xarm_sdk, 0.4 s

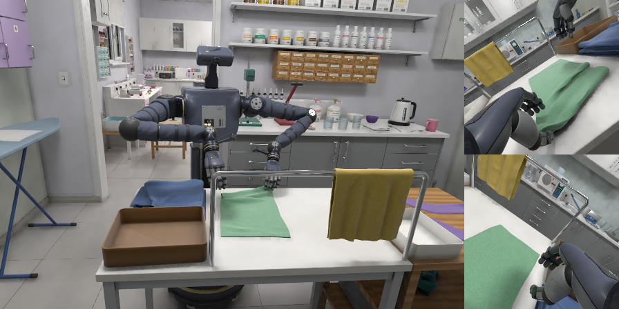R 500 -51 135, 15 12 -98, 99 -10 14, 45, tips 15 17 124, 21 76 125, 4 77 125, -13 77 122, -28 79 109. L 356 213 37, 23 -23 -95, -91 28 -29, 45, tips 15 -16 125, 21 -77 126, 4 -77 125, -12 -77 121, -27 -79 109. Base. Camera 1549 -330 614, -91 28 -31, 28 96 4
right.set_servo_cartesian([499.9, -50.9, 135.4, 171.8, -7.5, 85.6])
right.set_gripper_position(396)
right.move_thumb(15.2, 16.9, 124.4)
right.move_index(20.6, 76.5, 125.0)
right.move_middle(4.2, 76.8, 125.1)
right.move_ring(-12.5, 77.2, 121.8)
right.move_little(-27.9, 78.9, 109.2)
left.set_servo_cartesian([355.6, 213.0, 36.6, -162.9, -8.4, -109.7])
left.set_gripper_position(403)
left.move_thumb(14.7, -16.4, 124.6)
left.move_index(21.0, -76.9, 125.8)
left.move_middle(3.8, -76.9, 125.2)
left.move_ring(-12.4, -77.0, 121.5)
left.move_little(-27.4, -79.4, 108.9)
base.move(0.0, 0.0, 0.0)

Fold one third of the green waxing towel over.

right.set_servo_cartesian([500.1, -50.8, 140.3, 171.8, -7.5, 85.6])
right.move_thumb(15.1, 17.0, 124.3)
right.move_index(20.6, 76.3, 125.0)
right.move_middle(4.2, 76.6, 125.0)
right.move_ring(-12.0, 76.5, 121.4)
right.move_little(-27.9, 79.1, 109.1)
left.set_servo_cartesian([355.8, 212.4, 40.9, -163.0, -8.4, -109.7])
left.set_gripper_position(404)
left.move_thumb(14.7, -16.1, 124.3)
left.move_index(20.4, -77.4, 125.3)
left.move_middle(3.8, -77.4, 125.2)
left.move_ring(-12.3, -77.2, 121.3)
left.move_little(-27.5, -79.2, 109.1)
